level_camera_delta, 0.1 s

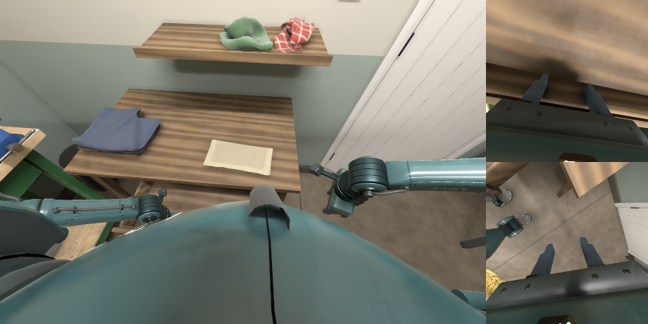R 260 511 219, 7 98 16, 40 -17 90, 50. L -260 691 189, 1 100 1, 100 -1 -9, 70. Base. Head 6 54. Camera 1390, 0 81 58, 100 0 0

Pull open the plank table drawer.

R500500499 L499494496499500500500 B500500500
